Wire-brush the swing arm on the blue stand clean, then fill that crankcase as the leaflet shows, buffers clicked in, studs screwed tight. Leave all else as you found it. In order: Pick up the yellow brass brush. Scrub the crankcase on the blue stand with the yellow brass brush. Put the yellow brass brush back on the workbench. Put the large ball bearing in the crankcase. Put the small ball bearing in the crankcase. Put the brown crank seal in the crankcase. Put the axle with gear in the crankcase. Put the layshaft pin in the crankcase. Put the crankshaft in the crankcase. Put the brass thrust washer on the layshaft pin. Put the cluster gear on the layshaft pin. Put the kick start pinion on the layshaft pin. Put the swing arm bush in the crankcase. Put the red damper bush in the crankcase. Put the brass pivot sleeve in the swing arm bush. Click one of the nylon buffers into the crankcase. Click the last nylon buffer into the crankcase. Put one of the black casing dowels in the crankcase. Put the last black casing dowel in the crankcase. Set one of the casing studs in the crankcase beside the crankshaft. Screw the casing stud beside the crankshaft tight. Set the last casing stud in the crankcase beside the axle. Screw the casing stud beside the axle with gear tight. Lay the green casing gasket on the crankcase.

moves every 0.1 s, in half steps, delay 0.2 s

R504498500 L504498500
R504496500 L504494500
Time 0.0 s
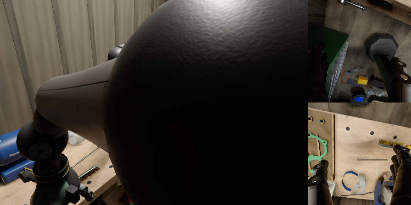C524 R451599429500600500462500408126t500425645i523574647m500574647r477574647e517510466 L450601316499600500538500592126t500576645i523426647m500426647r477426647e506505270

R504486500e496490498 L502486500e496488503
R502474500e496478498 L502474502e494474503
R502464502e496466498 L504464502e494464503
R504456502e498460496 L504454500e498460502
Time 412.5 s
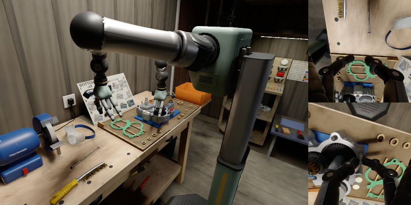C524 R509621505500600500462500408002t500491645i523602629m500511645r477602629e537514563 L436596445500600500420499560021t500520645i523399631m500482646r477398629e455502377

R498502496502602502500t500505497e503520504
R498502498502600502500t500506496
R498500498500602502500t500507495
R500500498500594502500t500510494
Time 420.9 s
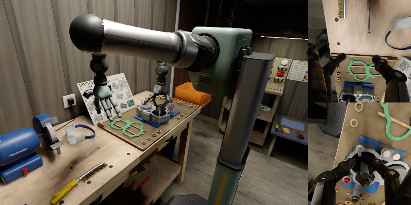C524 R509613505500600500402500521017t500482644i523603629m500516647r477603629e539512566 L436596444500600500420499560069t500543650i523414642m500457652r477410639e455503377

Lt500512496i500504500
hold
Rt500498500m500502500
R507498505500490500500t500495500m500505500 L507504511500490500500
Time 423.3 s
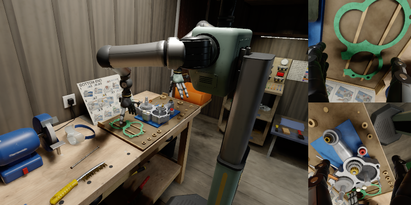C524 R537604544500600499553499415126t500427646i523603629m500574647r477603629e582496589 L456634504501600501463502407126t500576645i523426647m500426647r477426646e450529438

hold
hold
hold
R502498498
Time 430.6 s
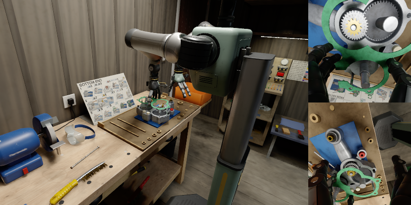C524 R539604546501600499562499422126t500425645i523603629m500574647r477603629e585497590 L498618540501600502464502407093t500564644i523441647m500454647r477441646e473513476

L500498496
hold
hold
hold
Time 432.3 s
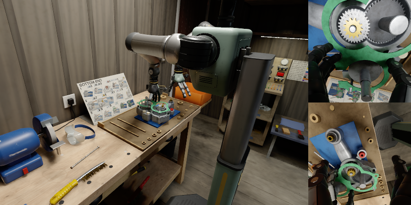C524 R539604546501600499562499422126t500425645i523603629m500574647r477603629e585497590 L498623540501600502464502407093t500564644i523441647m500454647r477441646e474516477

L500508496
L500510496
L500510496
L502508496
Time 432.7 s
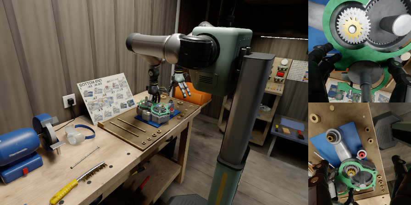C524 R539604546501600499562499422126t500425645i523603629m500574647r477603629e585497590 L498625540501600502464502407093t500564644i523441647m500454646r477441646e474517478

L502508498
L502508498
L502510498
L502510498
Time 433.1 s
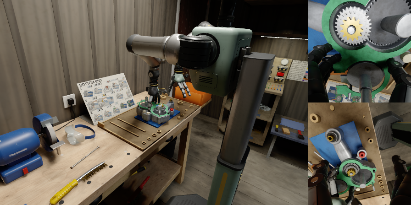C524 R539604546501600499562499422126t500425645i523603629m500574647r477603629e585497590 L498627540501600502464502407092t500564645i523442647m500454646r477444646e475518478

L502510498
L500498498
hold
hold
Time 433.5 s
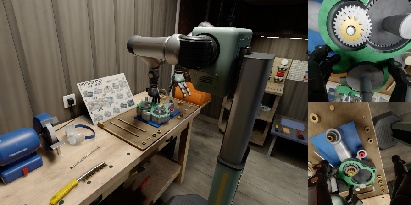C524 R539604546501600499562499422126t500425645i523603629m500574647r477603629e585497590 L498629540501600501464501407091t500564644i523444647m500455646r477444646e475520478

hold
L502498496
hold
Lt500489502i500504500r500505500
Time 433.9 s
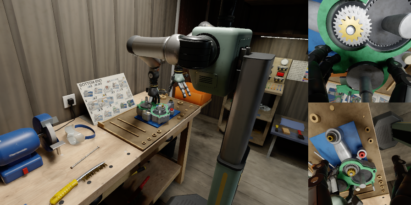C524 R539604546501600499562499422126t500425645i523603629m500574647r477603629e585497590 L498628540501600501464502407091t500563645i523444647m500455646r477444646e475520478

Lt500496501i500502500r500502500
Lt500501500i500499500m500499500r500499500
hold
Lt500501500i500499500m500498500r500499500
Li500499500m500498500r500499500
Lt500502500i500497500m500496500r500497500
Lt500504500i500493500m500490500r500494500
Lt500506500i500489500m500484500r500491500
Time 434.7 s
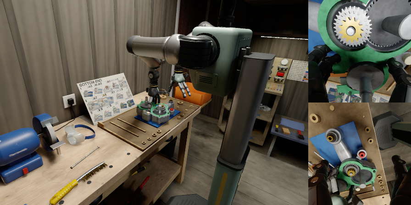C524 R539604546501600499562499422126t500425645i523603629m500574647r477603629e585497590 L498628540501600502464502407096t500566644i523442647m500453646r477442646e475520478

Lt500506500i500489500m500485500r500490500
Lm500487500
Lt500501500i500499500m500492500r500497500
Lt500501500i500502500m500495500
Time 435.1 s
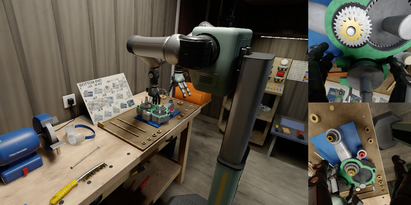C524 R539604546501600499562499422126t500425645i523603629m500574647r477603629e585497590 L498628540501600502464502407117t500572644i523430647m500438646r477432646e475520478

Lt500500501
L500496498
L500482498t500499501
L500464498
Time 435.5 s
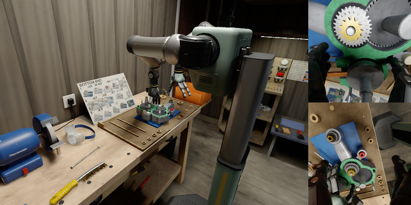C524 R539604546501600499562499422126t500425645i523603629m500574647r477603629e585497590 L498628540501600502464502407124t500573645i523431647m500431646r477430646e475520478

L500438496t500498500
L500418496
L500412496
L500418498e501448494
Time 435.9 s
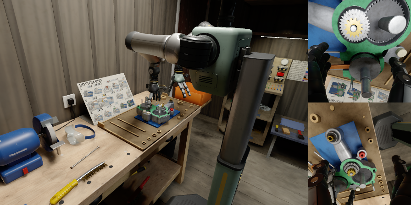C524 R539604546501600499562499422126t500425645i523603629m500574647r477603629e585497590 L498616540501600502464502407123t500571645i523431647m500431646r477430646e473512476

L500434498
L500454496
L500476498
hold
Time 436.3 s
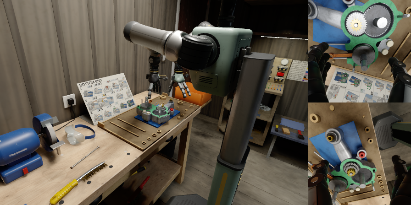C524 R539604546501600499562499422126t500425645i523603629m500574647r477603629e585497590 L498602540501600502463502407122t500571645i523431647m500431646r477430646e472503474

hold
hold
hold
hold
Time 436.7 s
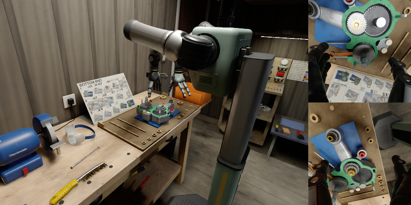C524 R539604546501600499562499422126t500425645i523603629m500574647r477603629e585497590 L498601540501600502463502407122t500571645i523431647m500431646r477430646e472502474

hold
hold
L500498496
hold
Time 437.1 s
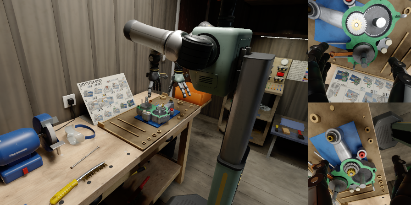C524 R539604546501600499562499422126t500425645i523603629m500574647r477603629e585497590 L498601540501600502463502407122t500571645i523431647m500431646r477430646e472503474

hold
hold
hold
hold
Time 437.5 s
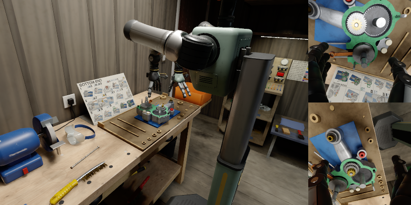C524 R539604546501600499562499422126t500425645i523603629m500574647r477603629e585497590 L498601540501600502463502407122t500571645i523431647m500431646r477430646e472503474

done
